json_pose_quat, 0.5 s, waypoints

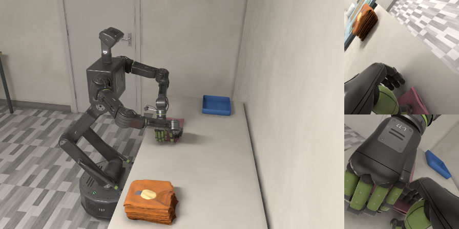R 497 -186 805, -3 16 -99, 5 99 15, 45, tips 15 17 124, 21 76 125, 4 77 125, -13 77 122, -28 79 109. L 412 -179 802, 15 10 -98, 2 99 10, 44, tips 15 -17 124, 21 -77 125, 4 -77 125, -13 -77 121, -28 -79 109. Base. Camera 671 -1756 1827, -10 88 -47, 99 14 4
{"right": {"position": [0.497, -0.186, 0.805], "rotation": [0.018, -0.022, -0.997, -0.078], "gripper": 0.045, "thumb": [0.015, 0.017, 0.124], "index": [0.021, 0.076, 0.125], "middle": [0.004, 0.077, 0.125], "ring": [-0.013, 0.077, 0.122], "little": [-0.028, 0.079, 0.109]}, "left": {"position": [0.412, -0.179, 0.802], "rotation": [0.073, 0.014, 0.996, 0.049], "gripper": 0.044, "thumb": [0.015, -0.017, 0.124], "index": [0.021, -0.077, 0.125], "middle": [0.004, -0.077, 0.125], "ring": [-0.013, -0.077, 0.121], "little": [-0.028, -0.079, 0.109]}, "base": [0.000, 0.000, 0.000]}

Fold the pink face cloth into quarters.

{"right": {"position": [0.498, -0.185, 0.799], "thumb": [0.015, 0.018, 0.124], "little": [-0.027, 0.078, 0.109]}, "left": {"position": [0.413, -0.179, 0.797], "gripper": 0.045}}
